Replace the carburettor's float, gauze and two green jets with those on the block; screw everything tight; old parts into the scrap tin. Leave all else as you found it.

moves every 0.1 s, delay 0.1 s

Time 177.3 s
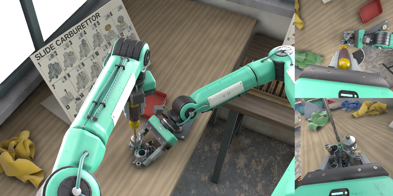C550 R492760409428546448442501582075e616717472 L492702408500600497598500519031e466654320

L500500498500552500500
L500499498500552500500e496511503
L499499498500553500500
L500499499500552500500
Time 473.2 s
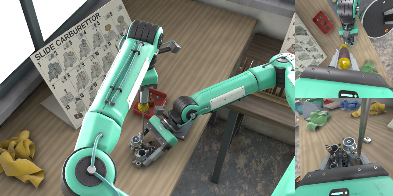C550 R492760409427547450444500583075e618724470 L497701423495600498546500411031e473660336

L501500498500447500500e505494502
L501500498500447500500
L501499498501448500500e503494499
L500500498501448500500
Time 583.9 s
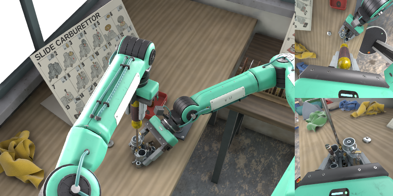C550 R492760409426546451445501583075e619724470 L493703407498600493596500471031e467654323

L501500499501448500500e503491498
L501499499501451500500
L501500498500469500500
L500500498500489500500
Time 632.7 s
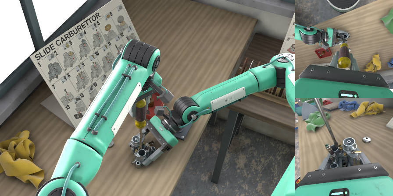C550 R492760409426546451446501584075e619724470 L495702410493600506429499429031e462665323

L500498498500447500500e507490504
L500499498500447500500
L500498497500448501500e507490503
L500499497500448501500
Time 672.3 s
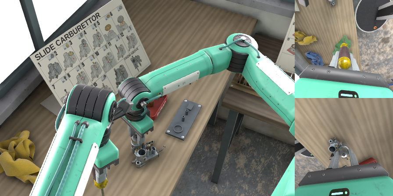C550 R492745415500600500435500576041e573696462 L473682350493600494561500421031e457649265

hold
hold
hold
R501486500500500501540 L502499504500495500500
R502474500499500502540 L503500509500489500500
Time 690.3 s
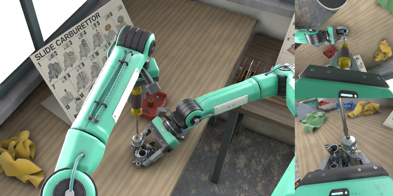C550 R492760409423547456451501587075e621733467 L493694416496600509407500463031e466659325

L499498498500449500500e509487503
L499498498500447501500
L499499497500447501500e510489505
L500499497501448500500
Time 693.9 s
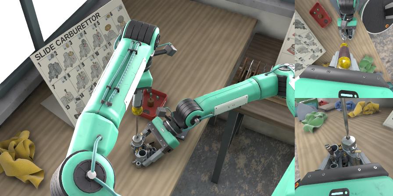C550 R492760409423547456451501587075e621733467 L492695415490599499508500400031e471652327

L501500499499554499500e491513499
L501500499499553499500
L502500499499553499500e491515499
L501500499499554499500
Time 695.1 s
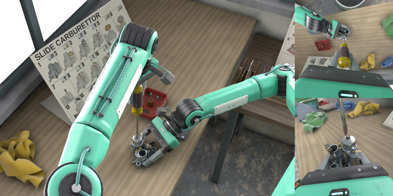C550 R492760409423547456451501587075e621733467 L493694416492600505442500419031e468655326

L500498497500448501500
L500498497500448501500e510489505
L500499497501447500500
L500499498501447500500e509492505
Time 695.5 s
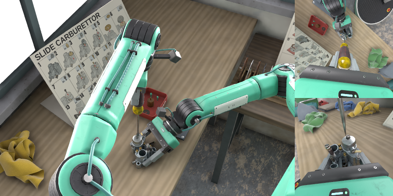C550 R492760409423547456451501587075e621733467 L493694415490600498516500401031e472650327

L501499498500448500500
L502499498500448500500e509492504
L501500498500447500500
L501500498500447500500e506494501
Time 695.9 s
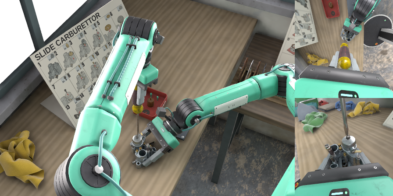C550 R492760409423547456451501587075e621733467 L493694415495600492581500442031e476647328

L501501498500448500500
L502500498501448501500e505492499
L502499499501452500500
L501499498500469500500
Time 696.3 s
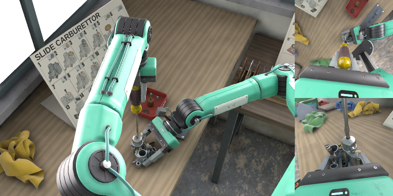C550 R492760409423547456451501587075e621733467 L494695415502600491599500516031e478643327

L500501498
L499500498e501500500
L499500497e501499500
L498500497
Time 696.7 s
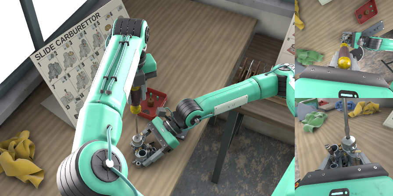C550 R492760409423547456451501587075e621733467 L494695415504600491594499534031e478643327

L498500497
L499500498
L501501499
hold
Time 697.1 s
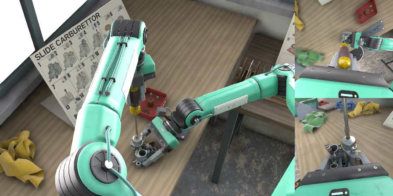C550 R492760409423547456451501587075e621733467 L493695414504600491594499534031e478643327

hold
hold
L500500498500522500500
L499500499500544500500e497510506
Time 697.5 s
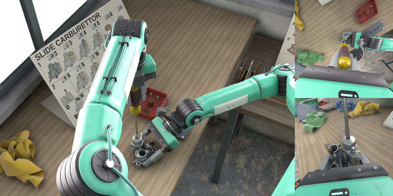C550 R492760409423547456451501587075e621733467 L493695414503600491595499530031e477644327

L499500499500553500500
L499500499500554500500e495511504
L499500499500554500500
L499500499500554499500e493510501
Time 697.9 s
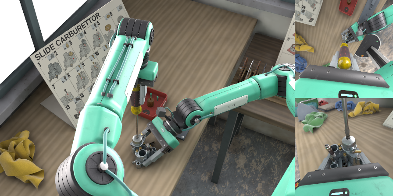C550 R492760409423547456451501587075e621733467 L493695414495600491588500453031e475648328

L500500500500554499500
L500500500500553499500e492510499
L500500500499553499500
L501500499499554499500
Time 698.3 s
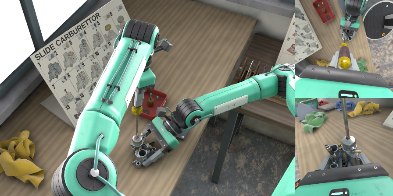C550 R492760409423547456451501587075e621733467 L492695415490599497528500404031e472651327

L501500499499554499500e490513497
L501500499499554499500
L501500499499554499500e491514498
L501500499499553499500
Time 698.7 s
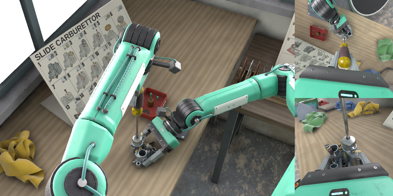C550 R492760409423547456451501587075e621733467 L493695416490599506449500414031e468656325

L501500498499553499500e492514500
L502500498499549500500
L501497498498528500500
L500494498498501499500
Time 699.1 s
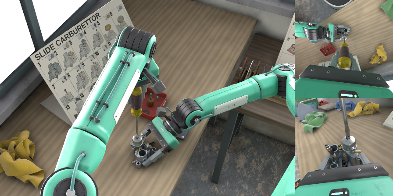C550 R492760409423547456451501587075e621733467 L493695416496599511405499469031e465661324

L499494498499475500500
L500496498500457501500e508487502
L500498498500449501500e510485503
L500498498500447500500
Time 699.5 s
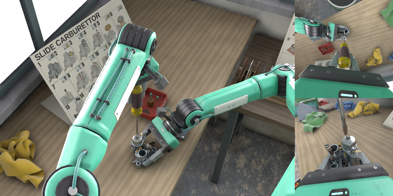C550 R492760409423547456451501587075e621733467 L493694416493600507426500432031e468656325

L499499497501447500500e509489504
L499499497501448500500
L500498497500448501500e511489506
L501499497500447500500
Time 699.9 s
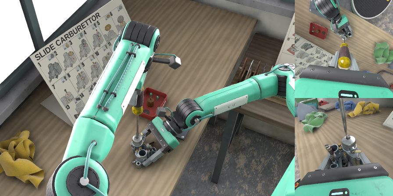C550 R492760409423547456451501587075e621733467 L493694415490600501496500400031e472651327

L501499497500447500500e509492505
L500499498500448500500
L501499498500448500500e509492504
L501500498501448500500
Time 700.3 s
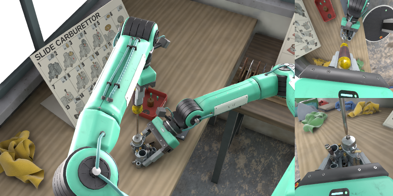C550 R492760409423547456451501587075e621733467 L493694415493600493568499427031e475648328

L502500498501447501500e506493501
L502501498500447500500
L502500499500448500500e506493500
L501499499501452500500
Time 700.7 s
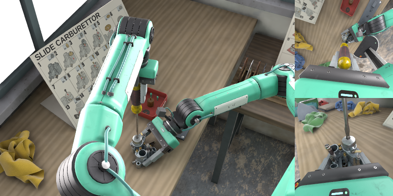C550 R492760409423547456451501587075e621733467 L494695415500600490600500497031e478644328

L501499498501469500500
L500500498
L499500498
L499500497
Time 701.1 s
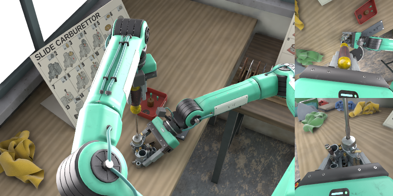C550 R492760409423547456451501587075e621733467 L494695415504600492594499534031e478643327

L498500496
hold
L499501498
L501501499
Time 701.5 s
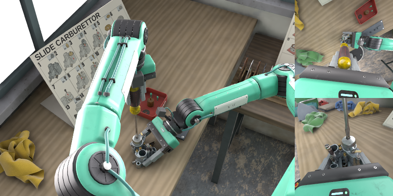C550 R492760409423547456451501587075e621733467 L493695414504600492594499533031e477643326

L501501499
hold
hold
L500500499499522500500e501504505
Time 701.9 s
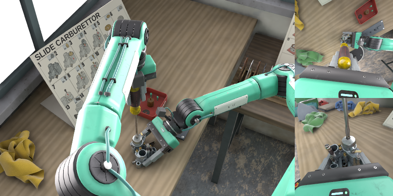C550 R492760409423547456451501587075e621733467 L493696414504600492594499533031e477643327

L499500499499544500500
L500500499500553500500e497510506
L499500499500554500500
L500500499500554500500e494510502
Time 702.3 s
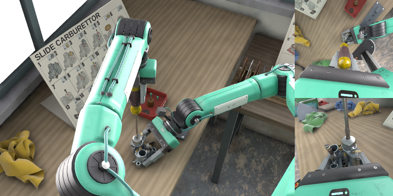C550 R492760409423547456451501587075e621733467 L493696414497600491596500472031e476647328

L499500499500553499500
L500500499500553499500e492510500
L500500499499554499500
L500500500499554499500e492512499
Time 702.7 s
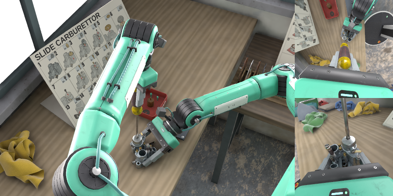C550 R492760409423547456451501587075e621733467 L493696415491599496546501411031e473650327

L500500500499553499500
L501500499499553499500e490513497
L501500499499554499500
L501500499499554499500e490514497
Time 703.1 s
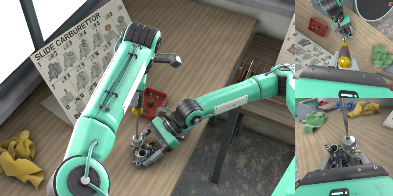C550 R492760409423547456451501587075e621733467 L493695416490599504468500405031e468655326

L501500499499554499500
L502500498498554499500e492515500
L502500498498549500500
L501497498499527500500
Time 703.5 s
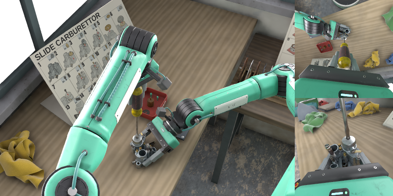C550 R492760409423547456451501587075e621733467 L493695416495599510410500457031e465661324

L500494498499501499500
L499494498499475500500e507490503
L499496498499456501500e510485503
L500498497500449500500e509487503
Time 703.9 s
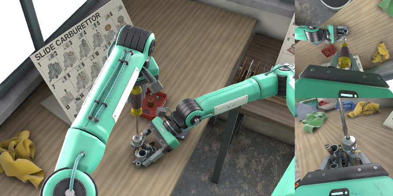C550 R492760409423547456451501587075e621733467 L493694416494599508415499448031e467658325

L500498497501448500500
L499499498501448501500e510489505
L500499498500447500500
L500499497500447500500e510490506
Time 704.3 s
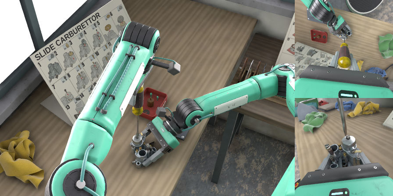C550 R492760409423547456451501587075e621733467 L493694415490599502477500403031e471653326

L500499497500448500500
L501499497500448500500e509492505
L501499498500447500500
L501499498500447501500e509492504
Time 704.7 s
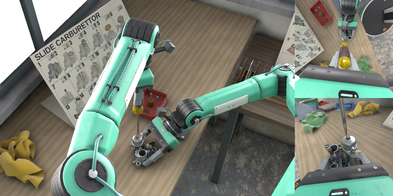C550 R492760409423547456451501587075e621733467 L493694415492600494553499415031e474649328

L501500498501448500500
L501500498501448500500e506493501
L501500498500447500500
L502499498500448500500e506493500
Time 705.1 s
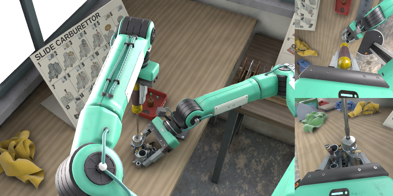C550 R492760409423547456451501587075e621733467 L493695415498600490598500478031e477645328

L502500499501452500500
L501500499501469500500
L500500498
L499500497
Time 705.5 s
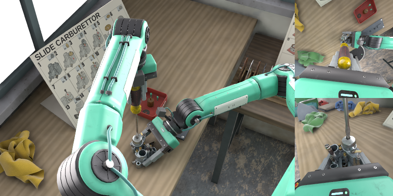C550 R492760409423547456451501587075e621733467 L494695415504600491594499534031e478643327

L498500497
L498500497
L498500497
L500501498
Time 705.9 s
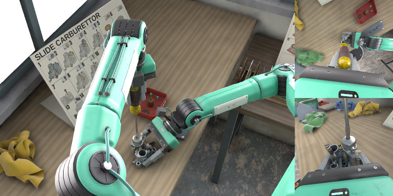C550 R492760409423547456451501587075e621733467 L493695414504600492594499534031e477643326

L501502499
L501501499499500501500
hold
hold
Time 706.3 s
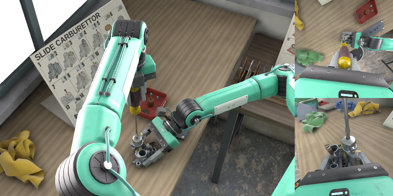C550 R492760409423547456451501587075e621733467 L494696414504600491594500534031e477644327

hold
L500500498500522500500e500503504
L500500499500545500500
L500500499499553500500e497510506
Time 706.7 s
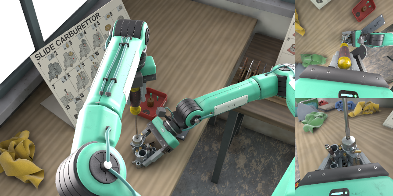C550 R492760409423547456451501587075e621733467 L493696414500600491600500502031e477645328

L499500499499553500500
L499500499500553499500e494510502
L499500499499554499500
L500500499499554499500e492511500
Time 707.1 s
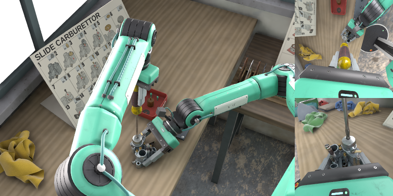C550 R492760409423547456451501587075e621733467 L493696415492599493571500429031e475648328

L500500499499554499500
L500500499499554499500e491512498
L501500499499553499500
L501500499499553499500e490513496
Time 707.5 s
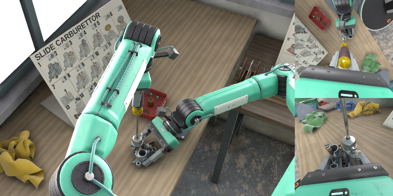C550 R492760409423547456451501587075e621733467 L493696415489599501498501400031e471653327

L501500499499554499500
L501500499498554499500e491514498
L501500499498553499500
L501500498498553499500e492515500
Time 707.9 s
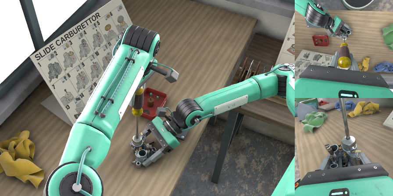C550 R492760409423547456451501587075e621733467 L493696416492599508426500432031e466658325

L502500498498549500500
L501497498498528500500
L500494497499501499500
L499494497499475500500e506490502
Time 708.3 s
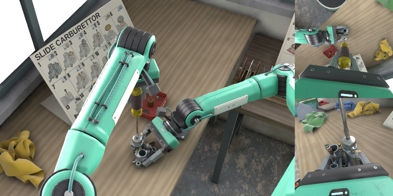C550 R492760409423547456451501587075e621733467 L493695416497599510405500468031e465661325

L499496498499456501500e510485503
L500498499500448501500e510486504
L500499498501448500500
L499498497501448500500e509489504
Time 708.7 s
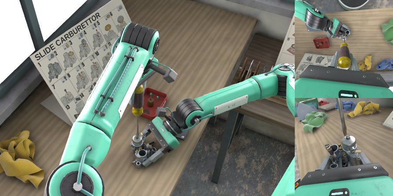C550 R492760409423547456451501587075e621733467 L493694416491599505450500414031e468655326

L499498497500448500500
L501499497500448500500e511490506
L501499497500448500500
L500499497500447501500e510491505
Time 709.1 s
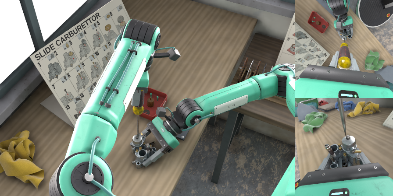C550 R492760409423547456451501587075e621733467 L493694415491600497525500403031e473651327

L500499498500447501500
L502500498501448500500e508493504
L501500498501448500500
L501499498501447500500e506493501
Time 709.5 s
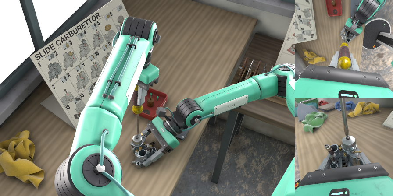C550 R492760409423547456451501587075e621733467 L493695415495600491587500450031e476647328

L501500498500447500500
L502500498500448500500e505493500
L502500499501452500500
L501500499501469500500
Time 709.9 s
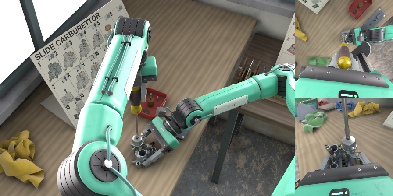C550 R492760409423547456451501587075e621733467 L494695415503600491597500524031e478643327

hold
L499500498
L499500497
L498500496
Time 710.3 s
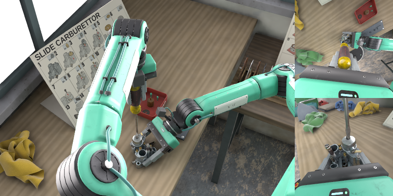C550 R492760409423547456451501587075e621733467 L494695414504600492594499534031e477643327

L498500496
L499501498
L501501499
L501501499
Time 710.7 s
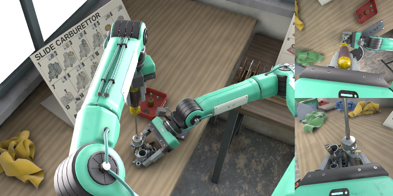C550 R492760409423547456451501587075e621733467 L493696414504600492594499534031e477644326

hold
hold
L500500499499522500500e501504505
L500500499499544500500
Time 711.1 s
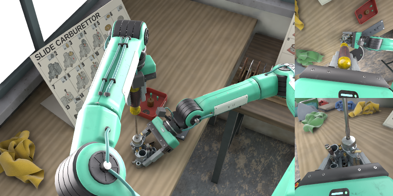C550 R492760409423547456451501587075e621733467 L493696414503600491598499521031e477644327

L500500499499553500500e497510506
L499500499500554499500
L499500499500554499500e494510502
L500500499500554499500
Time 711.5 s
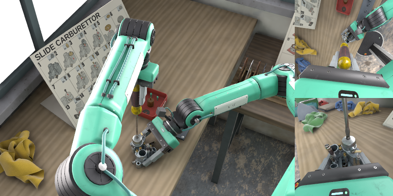C550 R492760409423547456451501587075e621733467 L493696415494599492583500445031e475647328

L501500499500554499500e493510500
L500500499499553499500
L500500499499553499500e491512498
L501500499499553499500
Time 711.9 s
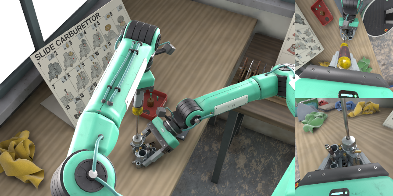C550 R492760409423547456451501587075e621733467 L493696415489599499518501402031e472651327

L501500499499554499500e490513498
L501500499498554499500
L501500499498553499500e491514499
L501500499498553499500
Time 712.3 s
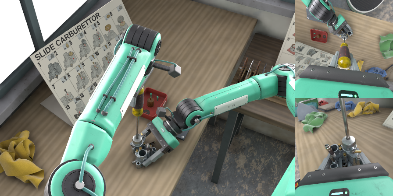C550 R492760409423547456451501587075e621733467 L493696416490599507441500419031e467656325

L502500498498554499500e492516499
L502500498498550499500
L501497497498528499500
L499494498499501500500
